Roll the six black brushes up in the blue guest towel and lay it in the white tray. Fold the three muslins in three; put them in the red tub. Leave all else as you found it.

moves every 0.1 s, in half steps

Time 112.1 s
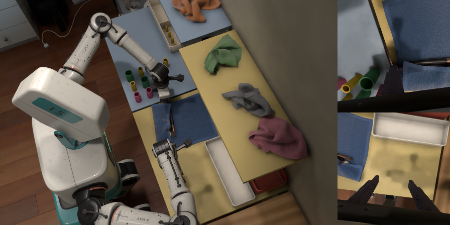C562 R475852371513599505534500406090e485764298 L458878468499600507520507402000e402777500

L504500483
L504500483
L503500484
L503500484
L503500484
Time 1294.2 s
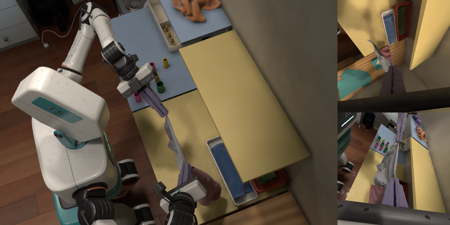C562 R485776349505563578584455531002e448780248 L468776395555566449583455532003e401757494

R468520491494500510500 L468520491497500510500
R469534500495500509500 L467534501497500510500
R474544512496500507500 L473544514496500507500
R481550523 L481548526
R490548536500498500500 L488548539500500500500
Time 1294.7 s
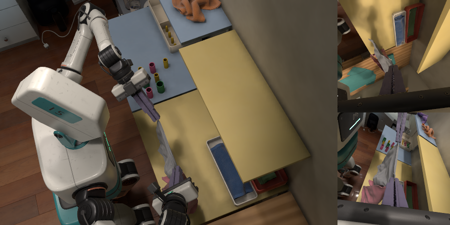C562 R477786351500565576587462532002e445783246 L460785397551568447586462533003e397762498

R497542547502500494500 L495542549503500497500
R502538557503500490500 L502538559504500493500
R505536565503500490500 L504536566506500490500
R508534567503500490500 L507534569506500490500
R511532567505500488500e532478522 L508532567505500491500
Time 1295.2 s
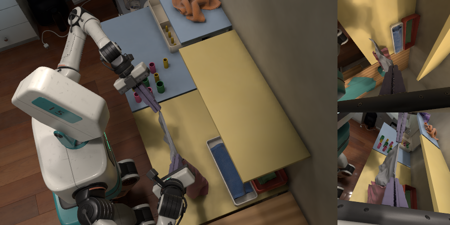C562 R477796366504563577584455532002e450781249 L460796413555566449583454531003e382774505

R512530566503500490500 L510530566504500493500
R514526564503502490500 L511528564504500493500
R514528564505502491500 L512528566504500493500
R517526564504500493500 L515526565504500493500
R518524562502500491500 L517524564504500493500
